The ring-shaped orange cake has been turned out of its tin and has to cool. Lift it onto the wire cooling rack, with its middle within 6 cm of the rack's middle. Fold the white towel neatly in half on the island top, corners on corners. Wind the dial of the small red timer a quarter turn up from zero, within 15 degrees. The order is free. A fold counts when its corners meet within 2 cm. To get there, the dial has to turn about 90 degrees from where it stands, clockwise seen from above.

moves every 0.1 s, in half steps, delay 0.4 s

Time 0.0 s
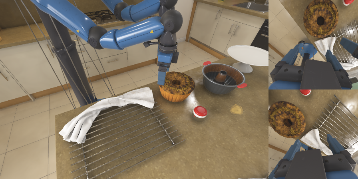C544 R532597372500600500465500406094e460560399 L536588414500600500465500406094e483553469

hold
R502500500500494496500 L504502502498506498500
R504502500500486492500 L512506504494516494500
R506504502500478486500 L520510508490524490500
R510504502502468480500 L526512510486534486500
R510506502502464478500 L528516512484538486500
R510506500500464478500 L528516512482540486500
R512506502500462478500 L530516512482540484500
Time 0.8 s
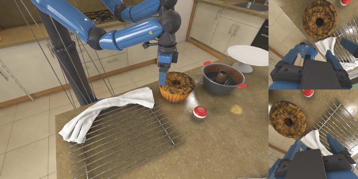C544 R533598372504600500472501404094e459562399 L538589415503600497458498409094e483554470

R512506502502462478500 L530514510484540484500
R510506502502464478500 L528514510484540484500
R510506502500464478500 L528516510484540484500
R510504504500464478500 L528516510484538484500
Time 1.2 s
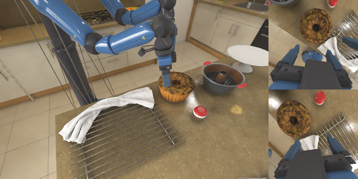C544 R535599373520598504499505400094e454567399 L544592417511598482433494426094e482561477

R510504504502464478500 L526514512482538486500
R510504504502464478500 L526512512482540486500
R508504504502462478500 L526514510484540484500
R508504504502462478500 L526514510484540484500
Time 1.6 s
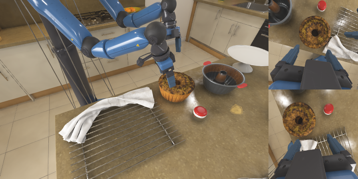C544 R538600373533593513529503404094e450571398 L550596420515593467413496451094e482567484

R508506504502464476500 L524514512484540484500
R508504504502464476500 L524514512482540484500
R506504504500464478500 L524514512482538486500
R506502504500468480500 L522510510486534486500
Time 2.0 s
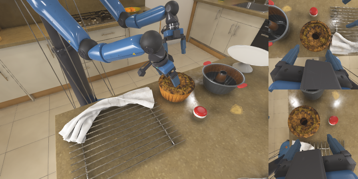C544 R540601374543587525555497416094e447572396 L556599422512586451402502479094e483570490

R504502504502474484500 L518508508488528488500
R502500502500484490500 L510506506492518494500
hold
hold
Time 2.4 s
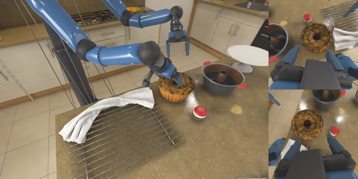C544 R541603375548579539574487434094e445572393 L562602424505578438401512508094e487569496

hold
hold
R500500500
R500506500 L500504500
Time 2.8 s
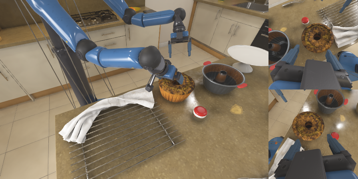C544 R542603375549575544579482442094e446571391 L564603425501575434403517518094e491567497

R500518500e502516498 L500518500e498520500
R500534500e502534498 L500534500e498538500
R500546500e500544500 L500546500e498546500
R500552500e500542500 L500550500e498544500
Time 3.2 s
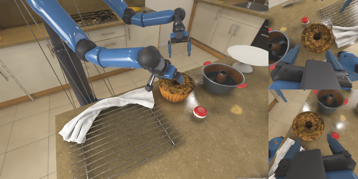C544 R542603375549575544579482442094e446571391 L564603425501575434403517518094e490567497

R500548500e500540500 L500546500e498542500
R500540500e500540500 L500540500e500542500
R498536500e500540500 L500536500e500542500
R498530502e502540498 L498532502e500542500
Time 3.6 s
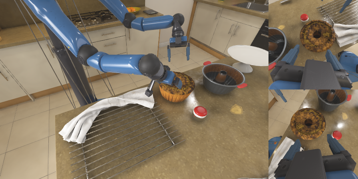C544 R542611375549576544579482442094e446577391 L564611425501575434403517518094e490573497

R500516500e502528498 L498516502e500530500
L500504500
hold
hold
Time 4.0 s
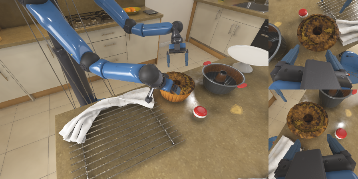C544 R542621375549576544579482442094e446587391 L564621425501575434403517518094e490582497

R498500502
hold
R500512502 L500512500
R502528504 L500528498
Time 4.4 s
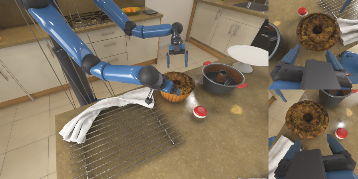C544 R542622375549575543579482442094e446590391 L564622425501575434403517518094e491586497

R504546506 L500546496
R504558506502500500500 L500558494
R506566508 L500564492
R506566508 L498566492
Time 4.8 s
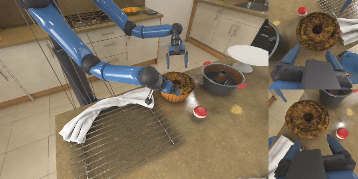C544 R542625376549576544579482442094e446590391 L564625425501575434403517518094e490586497

R508550512 L498552488500500498500
R512532518 L496532480
R516516524 L494514472
R518506526 L492506470
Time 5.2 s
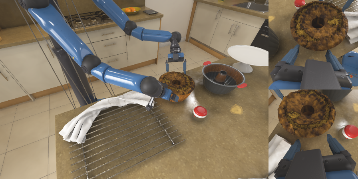C544 R544639378549575545579483442094e446590392 L564639423501575434403517518094e491585496

R516490522 L494492472
R512474518 L496476476
R510458514 L496458482
R506442510 L496442488
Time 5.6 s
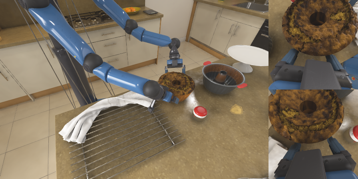C544 R547643382549575544579483441094e448589394 L563643418502575434403518518094e492581493

R502432508 L496432494
R500428508 L494426496
R498436510 L492434496
R500446508 L494446494
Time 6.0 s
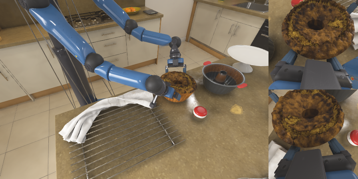C544 R549637383548576543579483441094e449590395 L563637416502576435403517518094e491582492

R500466506 L496466494
R502482506
R502490506
L496488496
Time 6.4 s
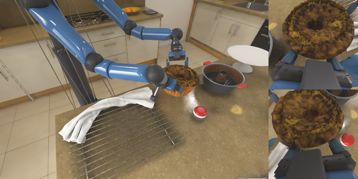C544 R548625384548576543579483441094e449589395 L562625416502576435403517518094e491583492

hold
hold
R484486494 L480486484
R470484478 L466484468
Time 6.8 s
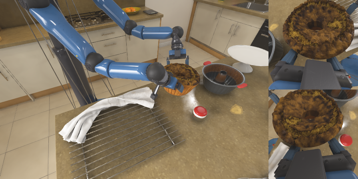C544 R549624384548576544579484441094e449589395 L563625415501576435403517518094e491582492

R455480461 L451482451
R443478451 L439478443
R437480447 L433478437
R437482447 L433480437
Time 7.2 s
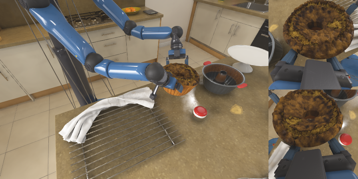C544 R546624381548576543579483441094e447590394 L560624413501576435403517518094e489584491

R437486445 L433484437
R437488445 L431488435
R433494443 L429490433
R431496439 L427492431
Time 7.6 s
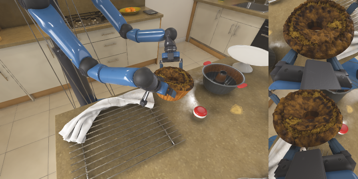C544 R533621369549576544579483441094e441593389 L547621401502576435403517518094e482588486

R429498439 L425494429
R427498439 L423496431
R429498439 L425496431
R429498439 L425496431
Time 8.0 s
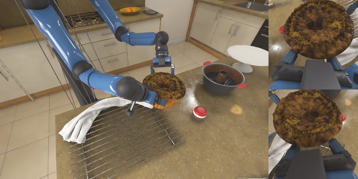C544 R521621357548576544579483441094e435595385 L535622389502576435403517518094e477589482

R429498439 L427496431
R431498439 L427496431
R431500439 L427494431
R429500439 L425492431
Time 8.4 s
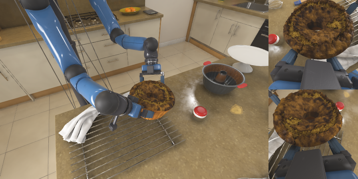C544 R503623341549576544579483441094e427595378 L517623373502576435403517518094e468589474

R429500439 L427494431
R433500441 L431496435
R445506453 L441502445
R458512467 L455508459
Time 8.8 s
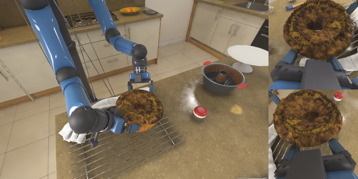C544 R488624327549576544579483441094e421592371 L502625359501576436403517518094e462586466

R476522484 L474516476
R490528496 L488524488
R498532504 L496526496
R500532506 L498524498
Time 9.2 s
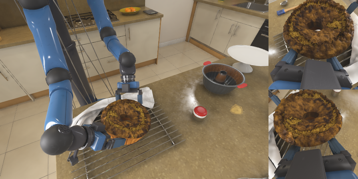C544 R477627316549575544579483441094e417589365 L491628348501576436403517518094e458582460

R500526506 L498522498
R498522506 L496518498
R500516506 L498512498500500500500
hold
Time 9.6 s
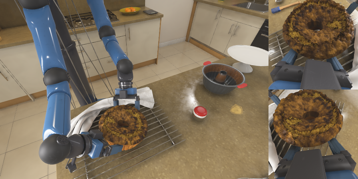C544 R475634314549576544579483441094e416588363 L489635346502576435403517518094e457579458

hold
L500504496
hold
R500504504
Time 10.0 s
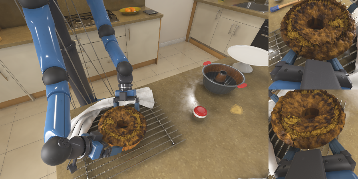C544 R474637315549575544579482441094e416587363 L488638346502575434403518518094e457578457

R496502496 L500500506
R490498486 L504496518
R480492474 L508490532
R472482466 L507482544
R467464464500502500500 L507466552
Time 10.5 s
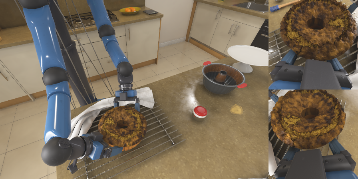C544 R474638314549575544579482441094e416587362 L488638346502575434403518518094e457579458

R463452465500506502500 L511454552500498500500
R456462483500520504500 L517462542500496502500
R450482505500534506500 L524482528502494504500
R446498521502540506500 L528494520504492504500
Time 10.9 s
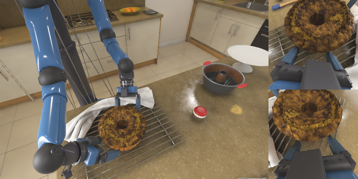C544 R470635308549575544579483441094e414582357 L490635354502576435403518518094e455589467

R442500525502544506500 L530496518504492504500
R442502527502548506500 L528500518502492504500
R442500529502548506500 L528500518502490504500
R440500529502546506500 L528500518502490504500
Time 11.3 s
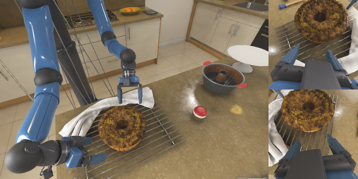C544 R460628306554577535568485428094e406592364 L494629362503576435402516514094e457593471

R438502527504546506500 L528500518502492504500
R440504527504546506500 L530500516504492506500
R440504527504546506500 L530500514504492506500
R440506527506546510500 L532502512502490504500
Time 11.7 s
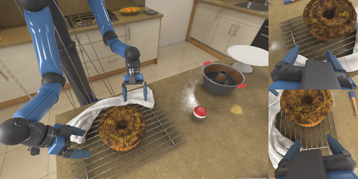C544 R447629312559579515539488408094e398605381 L500629366505578437401512508094e459593472

R442510529508544512500 L532504510504490504500
R444512531508544512500 L532502506504490504500
R444514531510544512500 L534500502502490504500
R444516531510544512500 L534502502502490506500
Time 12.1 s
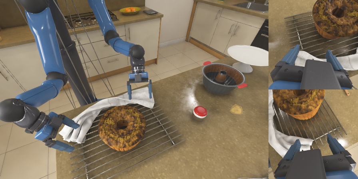C544 R433629318557582496504492400094e393612395 L507629369505579439400508502094e462591472

R442516531510544514500 L534502500504490506500
R442514533512544514500 L534502502504490504500
R444514533512542512500 L534502502504490504500
R452512527510536512500 L528502502502492504500
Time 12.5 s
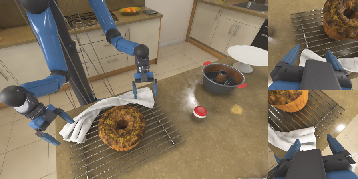C544 R422632324547587485475497403094e391615405 L513630370507581441400505495094e465589471

R464508521506526510500 L522500502502494502500
R480506512504514504500 L512500502
L504500500500498500500
hold
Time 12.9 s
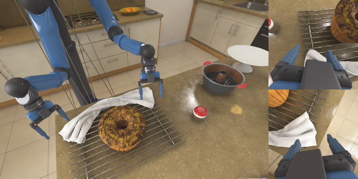C544 R409635331533592479444500417094e391616415 L521630370508582444401502488094e469583468

R500500500500500502500 L498500500
hold
hold
R500506502500500500460 L500506500500500500460
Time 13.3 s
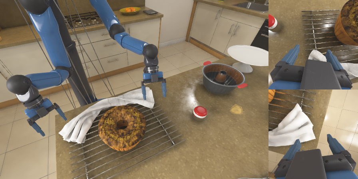C544 R404636334526594478434501425094e391617418 L524631371509583445401501485094e471581467

R500514500500500500460 L500516498498500500460
R500524500500500498460 L500524496498500500460
R500530500 L500530496498500500500
R500532500 L498530496
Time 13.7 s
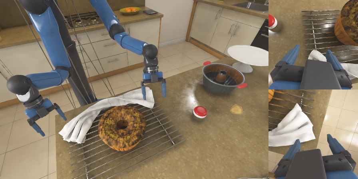C544 R404636334525594478434500425094e391617419 L524631371509583445401501485094e471581467

R500530498498500500463 L498530496498500500465
R498532500 L500530496
R498530500 L500530496498500500500
R500526500 L500524498
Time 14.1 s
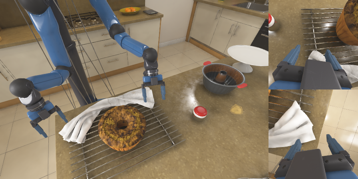C544 R404642334526594478434501425075e391617421 L524637370509582444401500485074e471580467

R500518498 L500518498498500500500
R500510500 L500510498
hold
hold
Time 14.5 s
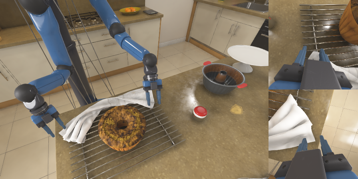C544 R404648334526594478434500425046e391617423 L524643369509582443401500485046e472578466

hold
R500500500500500500460 L500498502500500500460
R500500500500500500460 L500498502500500500460
R500500500500500500460 L500500500500500500460
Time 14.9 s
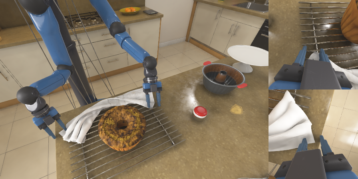C544 R404651333526594477434500425045e391617424 L524645369509581442401500485046e473576465

L500500500500500500460
hold
R498500500500500500466
hold
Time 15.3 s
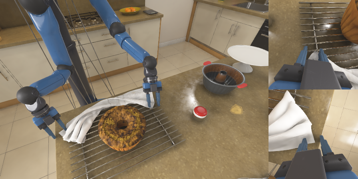C544 R404651333526594477434500425045e391617424 L524645369509581442401500485026e473577465

hold
hold
hold
hold
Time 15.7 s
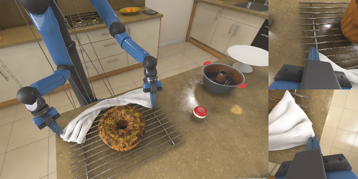C544 R404651333526594477434500425003e391617424 L524645369509581442401500485000e473577465

hold
R500496500496498496500 L498490500502500500540
R500492500492496490500 L498480504502498500540
R500488500486496486500 L496470506504494502540
R500486502484496482500 L496466508506494502540
R500486502486496484500 L496468506506496500540
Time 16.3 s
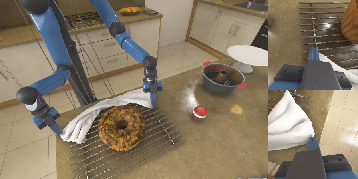C544 R404651333528593477434500424002e391617424 L524644369509581443401500485000e473577465

R500490500490496488500 L498476506504496500530
R500494498
R500498500498498498500 L500498500
hold
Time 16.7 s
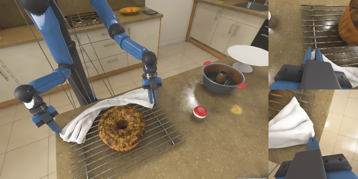C544 R404648334539587469437500422002e391617429 L523638370510583446402500481030e471580467

hold
hold
L500498500
Re500514496 L500496500e500514500
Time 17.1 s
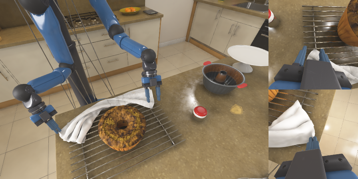C544 R404647333542585467438500421002e391617430 L523636370511584447402500480046e470581467

Re498524492 Le500526502
R500498500e498532490 Le500532500
Re498534486 L500498500e500532500
Re498538484 Le500536500
Re498538484 Le500534498
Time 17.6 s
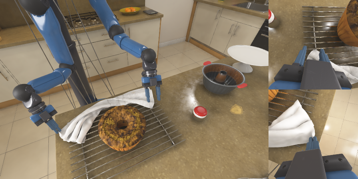C544 R404648334542585467438500421002e391620429 L523636371511584447402500480046e470584467

R500500500e498536484 L500500500e502532498
Re498532486 Le502526498
Re498524488 Le502520498
R500500500e498516492 L500500500e502514498
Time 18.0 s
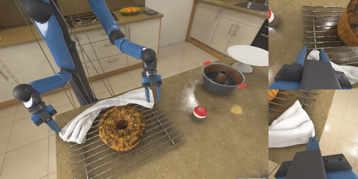C544 R404647333542585467438500421002e391625427 L523636371511584446402500480046e470590467

Re500510496 Le500508498
hold
hold
L500506500504500500500
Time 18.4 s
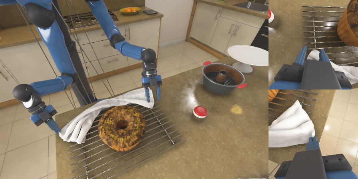C544 R404647333542585467438500421002e390633424 L523636370511584447402500480046e470596467

L500514502508502502500
L498522502512504502500
L500526504514504502500
L500528502516504502500
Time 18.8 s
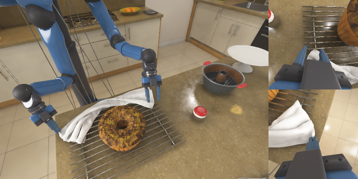C544 R404647333542585467438500421002e390633423 L523636371511584447402500480046e471597467

L500526504516504502500
L498520504514504502500
L498516504510502502500
hold
